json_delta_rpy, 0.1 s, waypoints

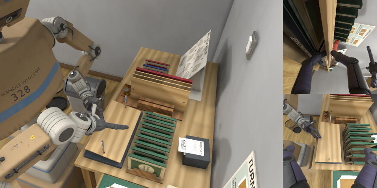R 408 -11 254, -3 71 -71, 100 4 0, 126, tips 0 -97 131, 0 96 132. L 328 111 67, 79 -55 -26, 34 4 94, 7, tips 0 10 145, 0 -13 146. Base. Camera 680 -473 914, -19 69 -69, 94 32 6

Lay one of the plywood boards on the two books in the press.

{"right": {"position": {"x": 0.2, "y": -1.8, "z": 0.4}, "thumb": {"thumb_x": 0.0, "thumb_y": 0.2, "thumb_z": -0.8}, "index": {"index_x": 0.0, "index_y": -0.2, "index_z": -0.4}}, "left": {"position": {"x": -7.2, "y": -0.4, "z": -9.5}, "rotation": {"roll": 0.8, "pitch": 3.6, "yaw": 0.2}, "grip": 0.19, "thumb": {"thumb_x": 0.0, "thumb_y": 9.6, "thumb_z": 0.1}, "index": {"index_x": 0.0, "index_y": -9.2, "index_z": -0.2}}}
